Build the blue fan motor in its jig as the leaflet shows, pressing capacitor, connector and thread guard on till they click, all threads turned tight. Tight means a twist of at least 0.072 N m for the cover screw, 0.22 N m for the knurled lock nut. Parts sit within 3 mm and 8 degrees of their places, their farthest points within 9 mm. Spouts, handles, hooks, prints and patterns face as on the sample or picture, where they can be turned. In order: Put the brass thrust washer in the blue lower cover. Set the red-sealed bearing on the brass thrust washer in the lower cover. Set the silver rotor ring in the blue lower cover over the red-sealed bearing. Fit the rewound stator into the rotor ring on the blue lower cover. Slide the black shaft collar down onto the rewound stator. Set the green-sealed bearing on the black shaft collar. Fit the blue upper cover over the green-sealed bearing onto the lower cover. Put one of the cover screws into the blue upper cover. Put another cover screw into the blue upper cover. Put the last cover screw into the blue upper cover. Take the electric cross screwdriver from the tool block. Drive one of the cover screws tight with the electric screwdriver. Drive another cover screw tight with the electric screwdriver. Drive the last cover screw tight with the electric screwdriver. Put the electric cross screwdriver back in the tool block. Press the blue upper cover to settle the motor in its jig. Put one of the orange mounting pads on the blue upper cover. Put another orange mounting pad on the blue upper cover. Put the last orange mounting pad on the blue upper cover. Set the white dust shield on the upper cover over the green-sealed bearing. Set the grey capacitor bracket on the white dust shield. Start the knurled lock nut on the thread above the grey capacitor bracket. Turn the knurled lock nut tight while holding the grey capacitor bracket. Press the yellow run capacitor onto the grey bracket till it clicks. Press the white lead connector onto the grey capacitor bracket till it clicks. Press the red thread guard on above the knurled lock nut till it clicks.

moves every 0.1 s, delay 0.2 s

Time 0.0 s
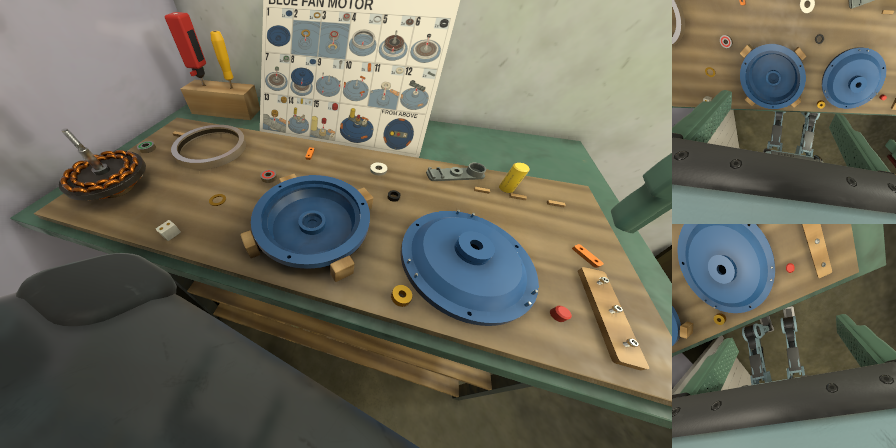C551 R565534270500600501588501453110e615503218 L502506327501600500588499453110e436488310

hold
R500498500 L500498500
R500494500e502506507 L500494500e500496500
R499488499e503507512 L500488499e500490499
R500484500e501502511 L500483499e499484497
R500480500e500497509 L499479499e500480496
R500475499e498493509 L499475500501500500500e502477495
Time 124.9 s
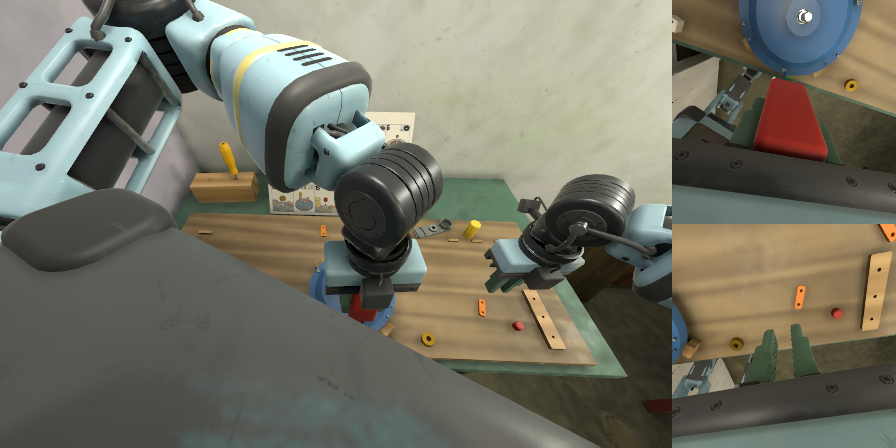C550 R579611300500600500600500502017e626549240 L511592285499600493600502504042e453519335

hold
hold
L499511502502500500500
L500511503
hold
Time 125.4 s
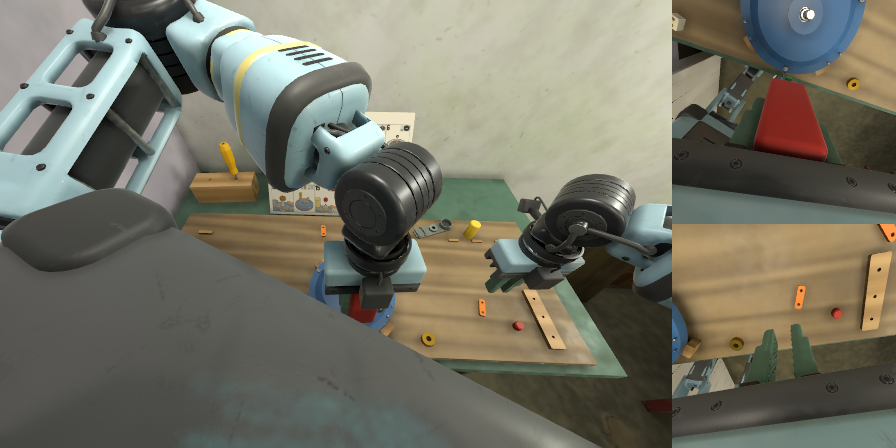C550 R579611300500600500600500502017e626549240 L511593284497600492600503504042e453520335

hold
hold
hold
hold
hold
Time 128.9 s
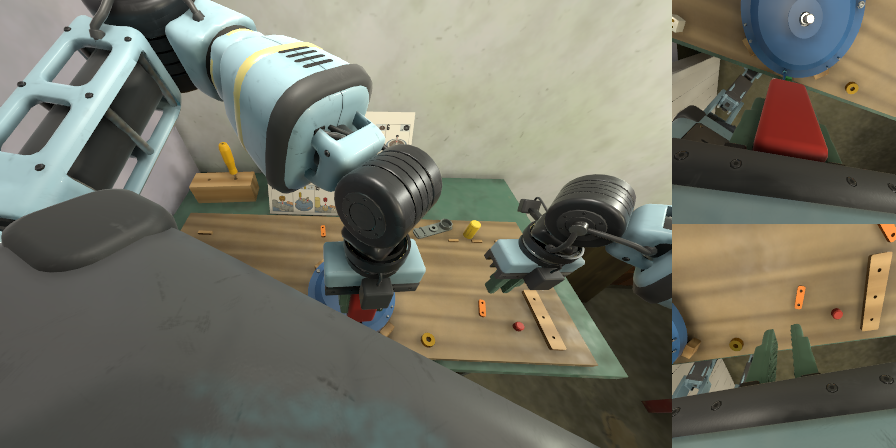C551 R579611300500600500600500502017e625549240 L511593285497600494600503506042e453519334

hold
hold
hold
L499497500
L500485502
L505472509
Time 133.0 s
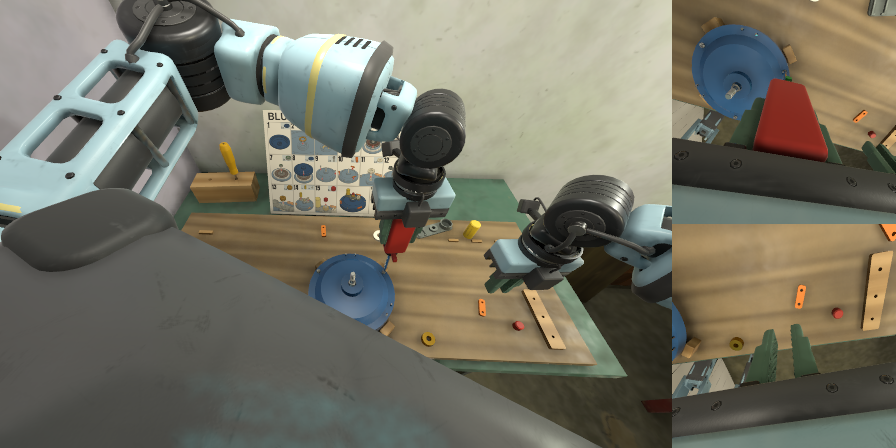C550 R579612300500600500600500502017e626549241 L530594317500600499600500504042e456525336

hold
hold
hold
hold
hold
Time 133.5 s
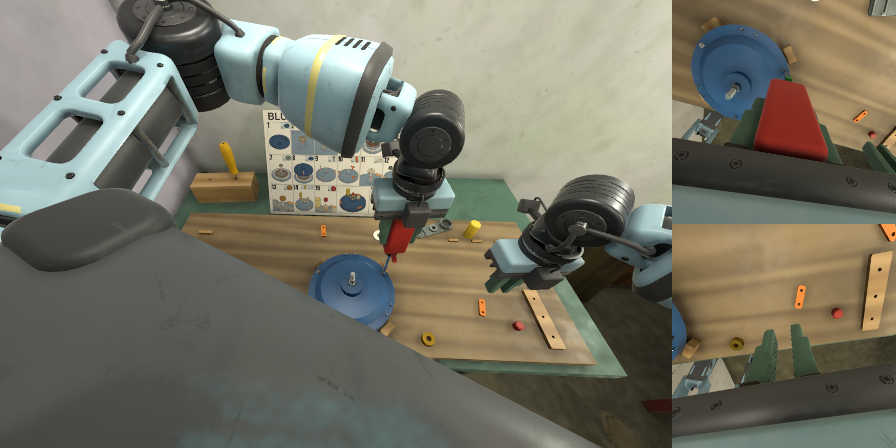C550 R579611300500600500600500502017e626549241 L530594317500600499600500504042e456525336

hold
hold
hold
hold
hold
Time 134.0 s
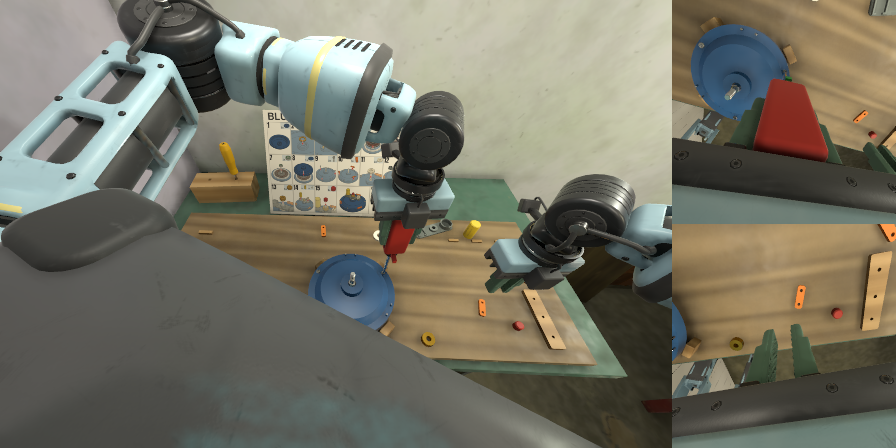C550 R579611300500600500600500502017e626549240 L530594317500600499600500504042e456525336

hold
hold
hold
hold
hold
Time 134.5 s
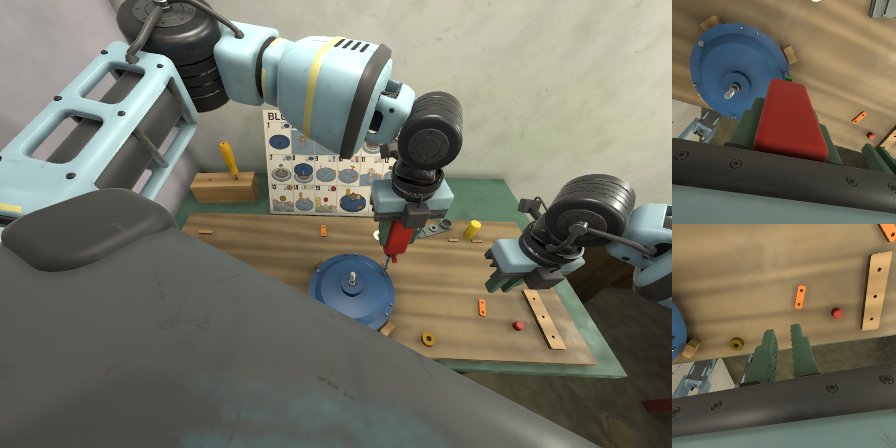C550 R580611300500600500600500502017e626549240 L530594317501600499600499506042e456525336

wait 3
L499499501
L498487502
L490471509e487484497
L481457517
L470457527
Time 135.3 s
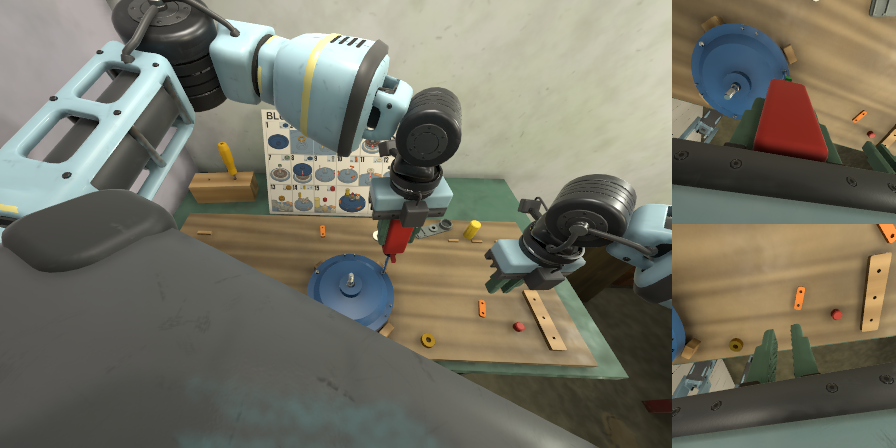C551 R579611300500600500600500502017e625549239 L529592316501600497600499505042e454525335

L463465535
L458470538504504508490
L454472538503503510490e473487493
L458479533501502507490
L460481531501502504490
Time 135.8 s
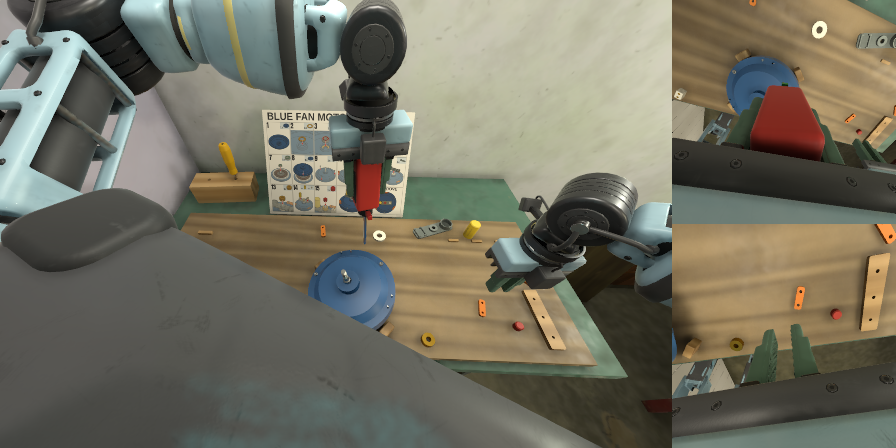C551 R579611300500600501600500502017e626549240 L511573334504600498600496506045e431519334

L460481532
L459482532
L458484531e472501491
L457485530e474500490
L457486529
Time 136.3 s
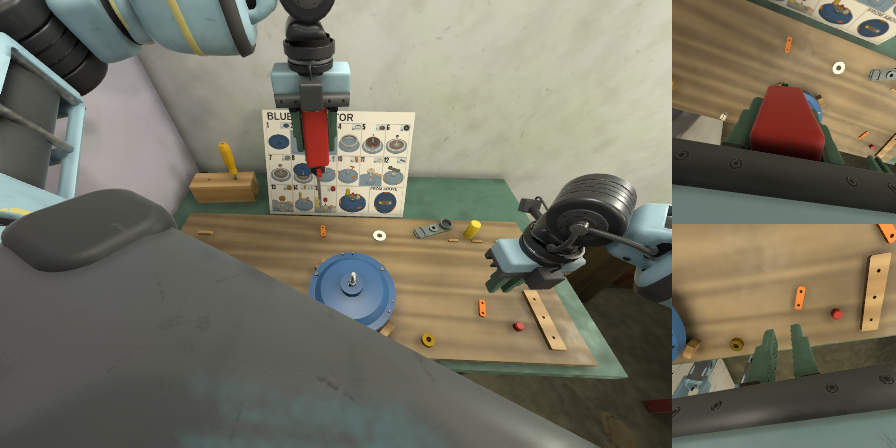C551 R579611300500600500600500502017e626549240 L488563352501600499600499504045e414520330

L458486529
L457488529
L456488528
L455490528e486502493
L455491527e489501494
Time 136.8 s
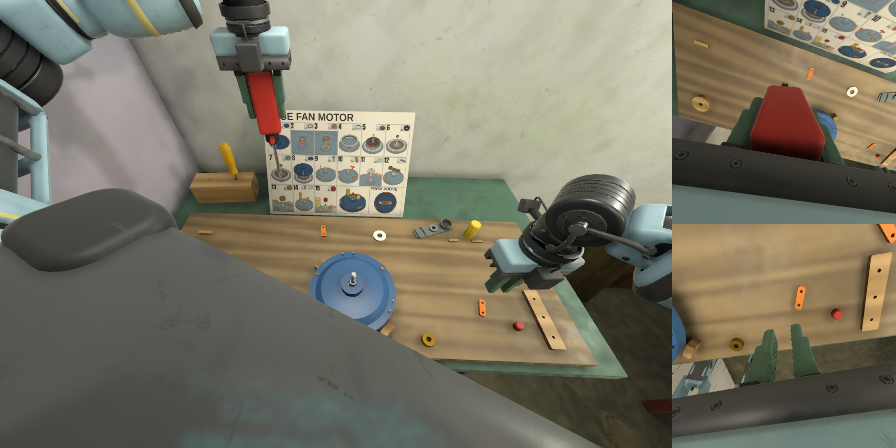C551 R579611300500600500600500502017e626549240 L464557368501600499600500504045e403523326

L455492526e491501495
L454494526e492503496
L454497526e495503498
L453499525e497502499
L453499524e498499498
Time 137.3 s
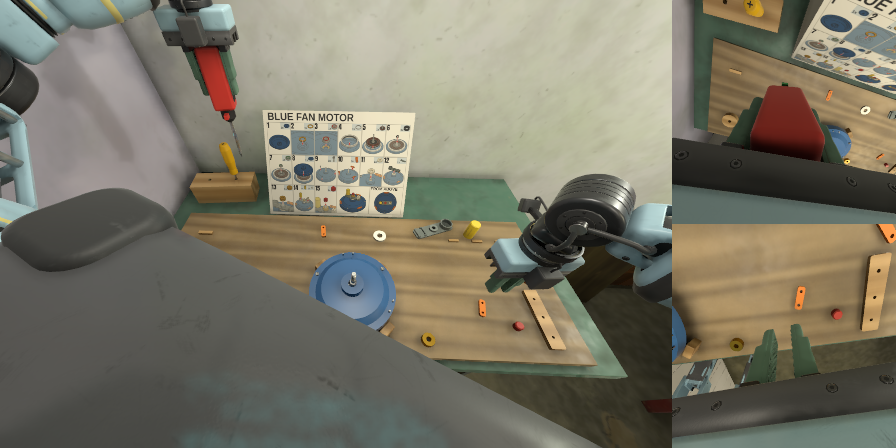C551 R579612300500600500600500502017e626549240 L438553383500600499600500504045e398525323

L453504523
L454509522
L454515522
L458523520
L464532516
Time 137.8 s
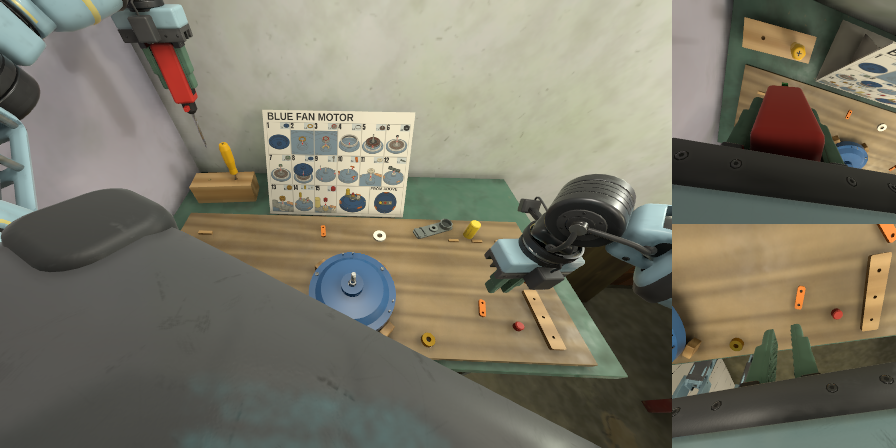C551 R579611300500600500600500502017e626549240 L412557396501600499600500504045e398526324

L476541511
L487548507500500501460
L495547503500500500490e492517497
L499540501501500500490e491512496
L501529499501500500490
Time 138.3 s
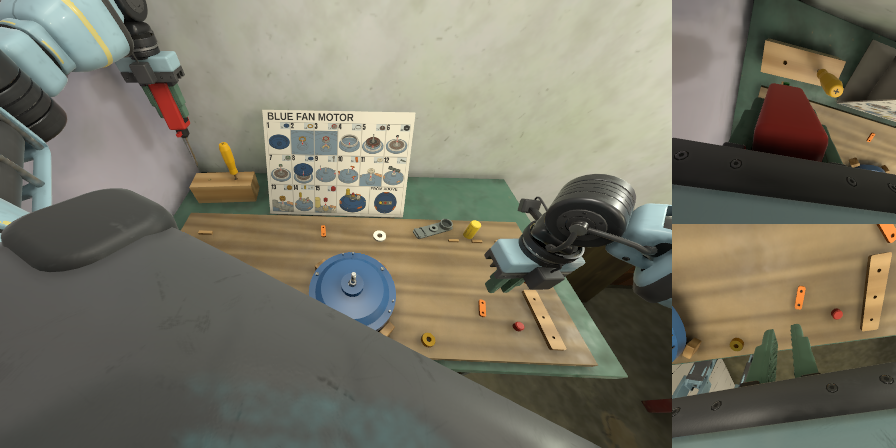C551 R579611300500600500600500502017e626549240 L400580401500600499600500504043e397535325

L501518499
L500508500
L500501500
hold
hold
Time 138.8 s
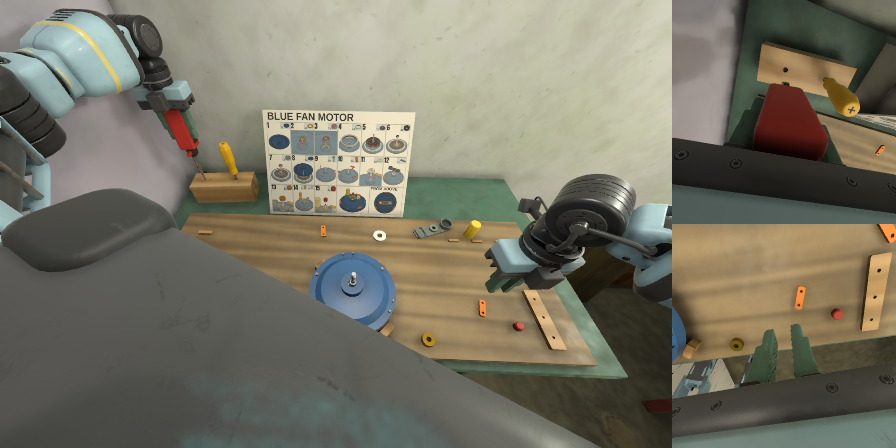C551 R579611300500600500600500502017e626549240 L400590401500600500600500504043e395538324

hold
L500503503502500499500
L500507505503500497500
L500509504503500497500
L500510502
L501516500
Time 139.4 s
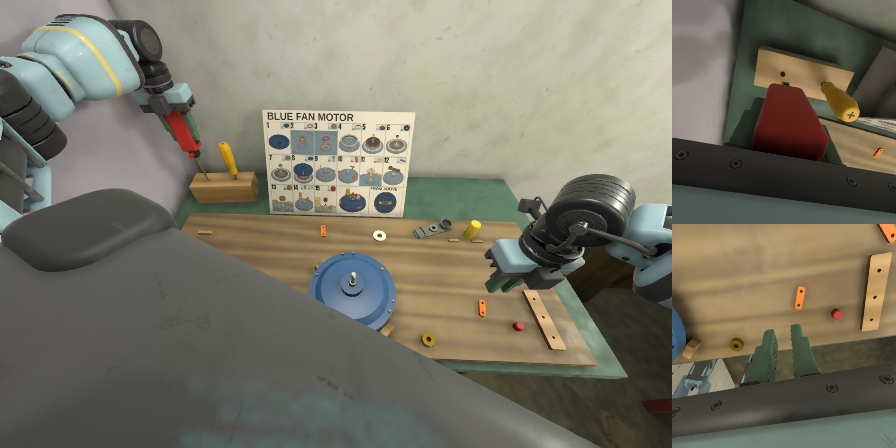C551 R579611300500600500600500502017e626549240 L400593403503600503600497504043e394539324

L501526500
L499538501
L498548500
R498501505 L498502505499500500500
R498499505 L498504506
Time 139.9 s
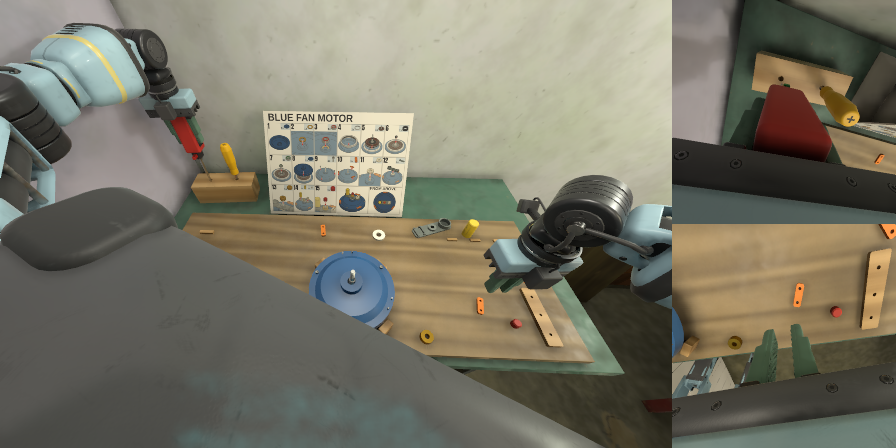C550 R579612301499600501600501502017e625549242 L400594405501600506600499504042e394541326

hold
L499504503
hold
hold
L499502501
